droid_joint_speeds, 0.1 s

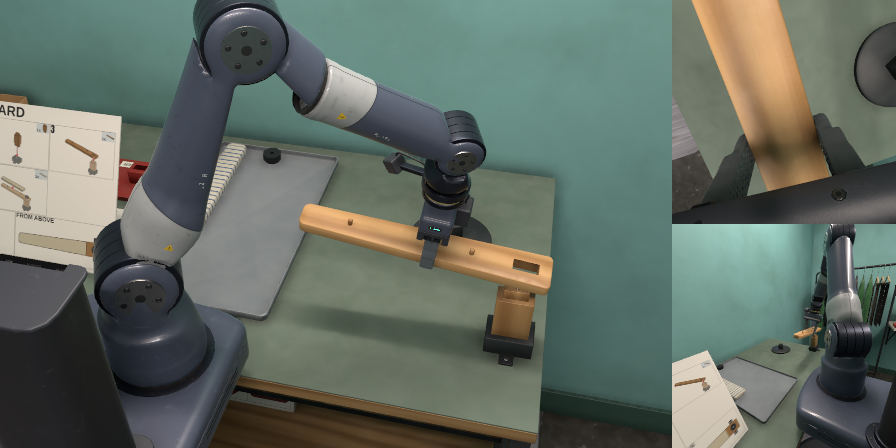R joints 62 33 88 13 61 -158, 305 -364 200, 15 12 -98, 99 -2 15, 54. Torso joints 542. Base. Camera -606 -467 1008, 74 21 -64, 25 -97 -2

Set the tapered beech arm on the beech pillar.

[0.01, 0.01, 0.02, 0.00, -0.03, -0.02, 0.59, 0.000, 0.000, 0.000, 0.00]
